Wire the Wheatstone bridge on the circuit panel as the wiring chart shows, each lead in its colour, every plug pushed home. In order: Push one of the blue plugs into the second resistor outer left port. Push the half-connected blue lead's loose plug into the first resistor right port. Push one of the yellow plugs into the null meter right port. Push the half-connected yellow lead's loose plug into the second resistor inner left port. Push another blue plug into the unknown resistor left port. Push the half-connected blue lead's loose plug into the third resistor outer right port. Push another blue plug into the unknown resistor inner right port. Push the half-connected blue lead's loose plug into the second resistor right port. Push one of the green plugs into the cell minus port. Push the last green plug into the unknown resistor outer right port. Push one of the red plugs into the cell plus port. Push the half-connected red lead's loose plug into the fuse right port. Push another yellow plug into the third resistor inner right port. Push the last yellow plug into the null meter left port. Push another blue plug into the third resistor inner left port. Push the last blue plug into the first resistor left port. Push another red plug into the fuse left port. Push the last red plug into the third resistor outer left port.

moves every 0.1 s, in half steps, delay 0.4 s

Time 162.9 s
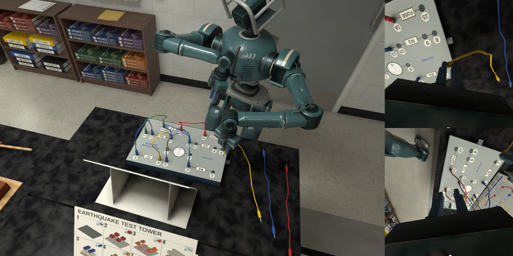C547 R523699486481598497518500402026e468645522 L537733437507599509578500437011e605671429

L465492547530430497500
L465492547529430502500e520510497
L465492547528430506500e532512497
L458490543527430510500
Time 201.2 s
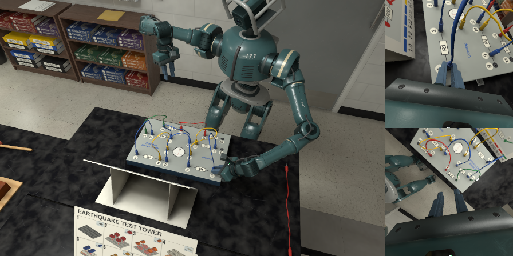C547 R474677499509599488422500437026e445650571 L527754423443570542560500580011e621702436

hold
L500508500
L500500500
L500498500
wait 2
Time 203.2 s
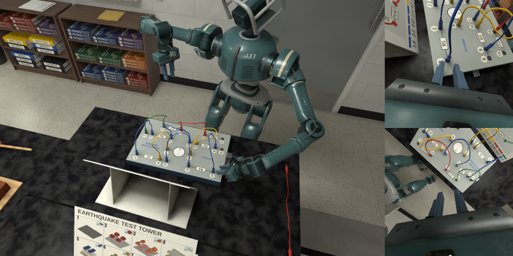C547 R474677499509599488422500437026e445650571 L536746417450574545567500574021e624695434

L539496454473572490500
L537496453470572493500
L535498453470572497500
L535498453470570503500
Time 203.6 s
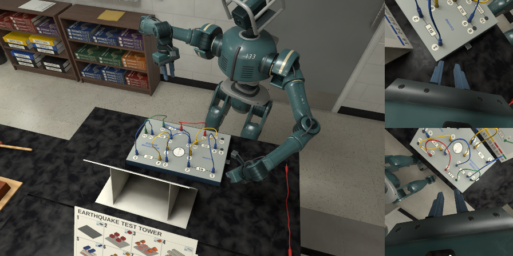C547 R474677499509599488422500437026e445650571 L546741409480585549593501537025e611688431

L536498455472570507500
L539498454473570510500
L539500457474570511500
L541500458476568515500
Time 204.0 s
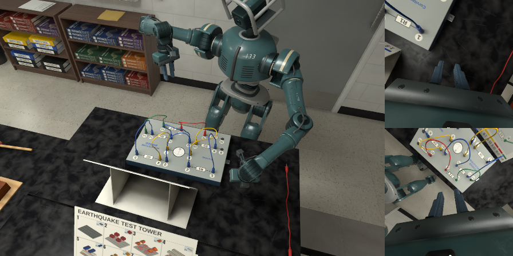C547 R474677499509599488422500437026e445650571 L553740399505594534599500485025e607683430

L543498462478568519500
L547500467482568521500
L551500478485570524500
L554500488489570524500
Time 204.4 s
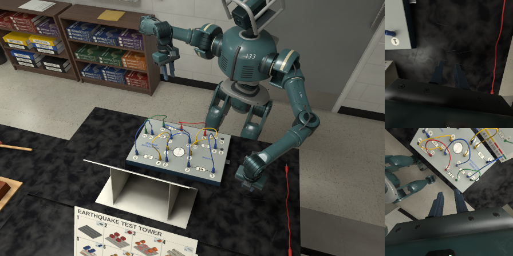C547 R474677499510599488422500437026e445650571 L562740390509599512579500439025e616681430

L556500502491570526500
L554502515495568526500
L552502527500570527500
L546500532501570528500
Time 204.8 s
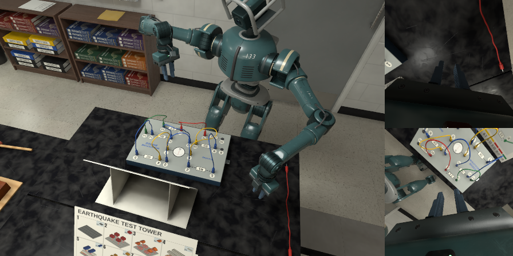C547 R474677499510599488422500437026e445650571 L572740384495600498539500408025e634681433

L545502536504570528500
L543502539508570526500e531494518
L542504541512570524500
L539504541515570524500
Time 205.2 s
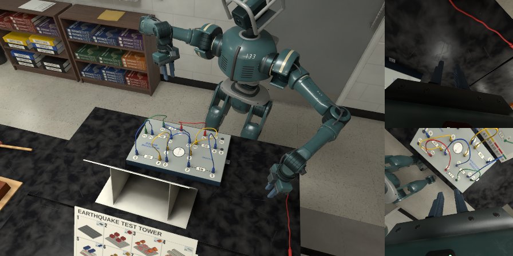C547 R474677499510599488422500437026e445650571 L583740388476597503490501401025e650681440

L538506543517570520500
L538506543520572517500
L538508543522570514500
L538508543525570514500
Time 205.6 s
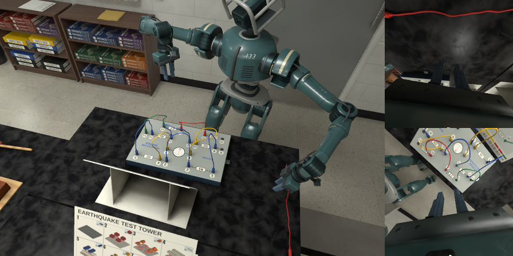C547 R474677499510599488422500437026e445650571 L592740396464590525443500418025e654681442

L541510543526570509500
L542514541526570505500
L541522538524564501500e456508482
L543528532520558500500e463488483
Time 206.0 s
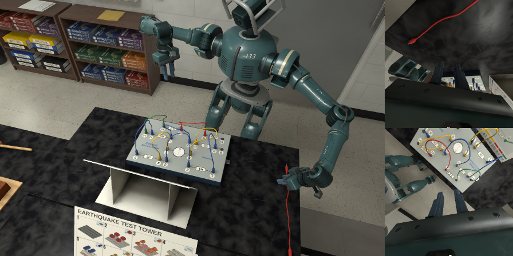C547 R474677499509599488422500437026e445650571 L600742405473580554410500455025e648685439

L543538529516546499500e474486488
L539556531511528498500e488506496
L532558527504512498500
L518534516501504498500
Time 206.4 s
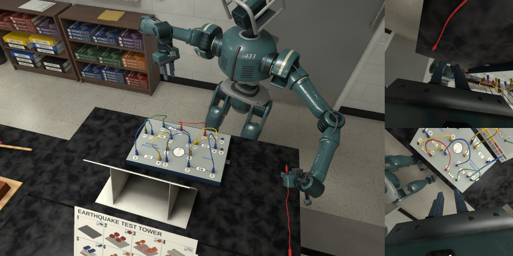C547 R474677499509599488422500437026e445650571 L608745414501567574400500502025e640686436

hold
hold
hold
hold
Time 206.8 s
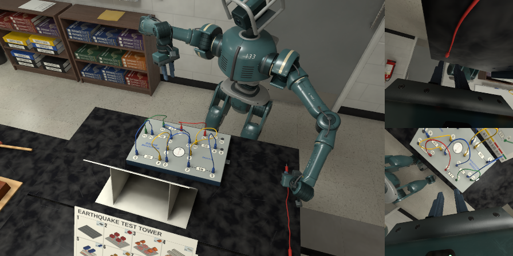C547 R474677499509599488422500437026e445651571 L616755419515562577402500519025e639688436

L507518530500502500500
L513534560500504500500
L517538568500506500500
L512530554
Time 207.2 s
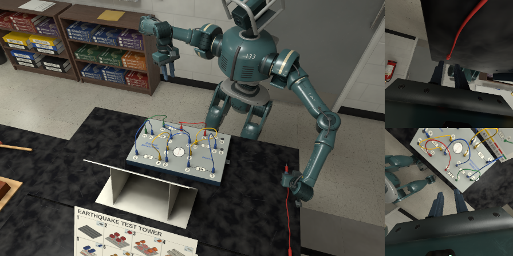C547 R474677499509599488422500437026e445651571 L616756419515561577402500520025e639688436

L507526535
L504522518
L501514508
L500506503
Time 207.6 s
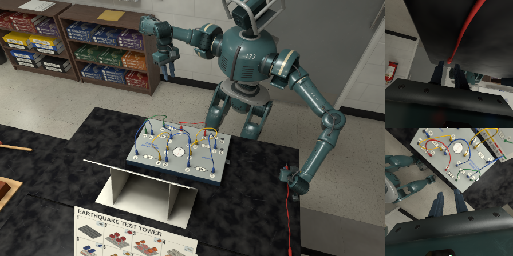C547 R474677499510599488422500437026e445651571 L619762431518562577403500523025e646688439

hold
hold
L500506503500502500475
hold
hold
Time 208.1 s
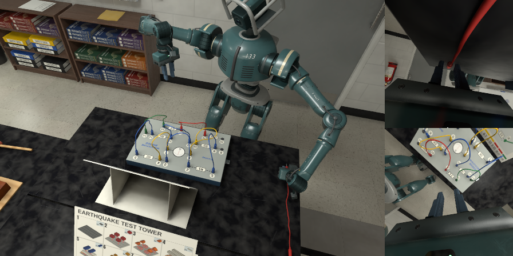C547 R474677499510599488422500437026e445650571 L619765434518562577403500523025e647689440

hold
hold
hold
hold
hold
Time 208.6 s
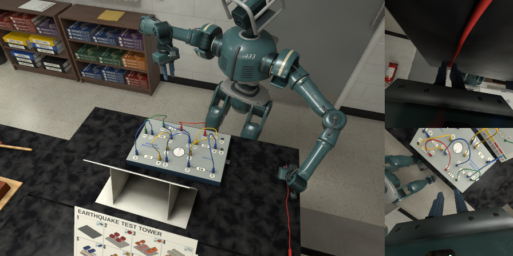C547 R474677499510599488422500437026e445651571 L619765434518562577403500523011e647689440

L490478500494496501500
L477448498486492502500
L457422491471484506500
L441414489457478508500
L431408486450474507500
L431408486448472506500
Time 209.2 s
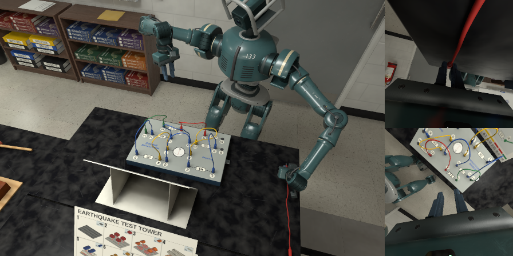C547 R474677499509599488422500437026e445651571 L617760434516565574402500521011e650686441

L431408486446470502500
L430408487447472501500
L434416488457476498500
L446432489468482496500e482484481
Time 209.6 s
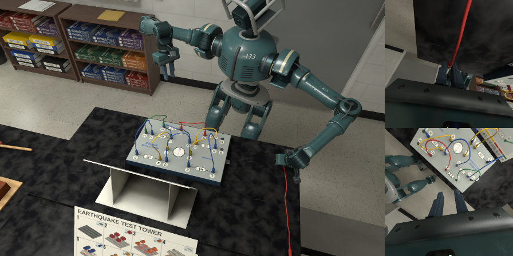C547 R474677499510599488422500437026e445651571 L604742431502587548400501504011e661677447

L468458493481490498500e485488486
Le494494495
hold
hold
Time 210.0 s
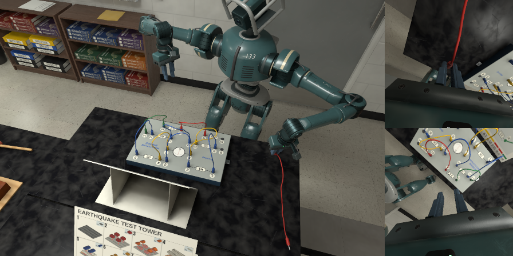C547 R474677499509599488422500437026e445650571 L590724428498598517401500486011e660673446

L500500500
B499499502
L500500500 B494495512
B485488528
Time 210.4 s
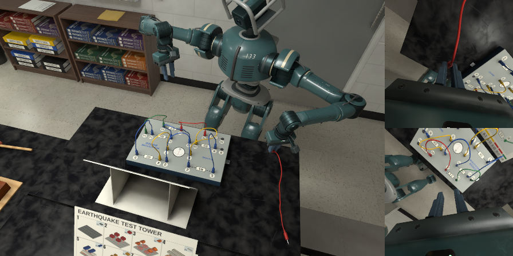C547 R474677499509599488422500437026e445650571 L589722428498599515401500485011e660672446

B475480544
B468474558
B464470566
B463469569
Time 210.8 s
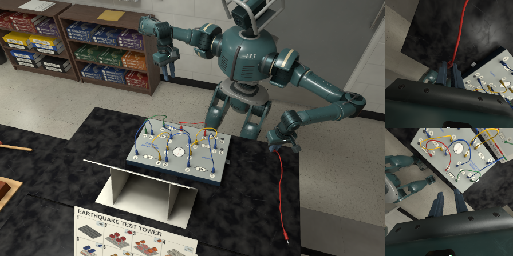C547 R475677498510599489424500434026e444650569 L593723431497599515402500482011e663672452

B465470566
B469474558
B476480545
B485487529
